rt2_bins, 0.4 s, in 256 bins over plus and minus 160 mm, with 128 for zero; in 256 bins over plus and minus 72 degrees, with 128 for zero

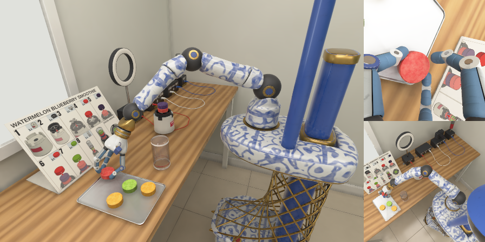R 558 501 45, 22 59 -77, 94 7 32, 44, tips 0 -37 146, 18 10 143, -26 20 146. Base. Camera 2 920 585, 40 -79 -47, -90 -44 -3

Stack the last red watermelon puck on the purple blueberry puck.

0 129 96 179 125 129 115 190 128 125 128 133 131 129 123 132 130 128 128 128
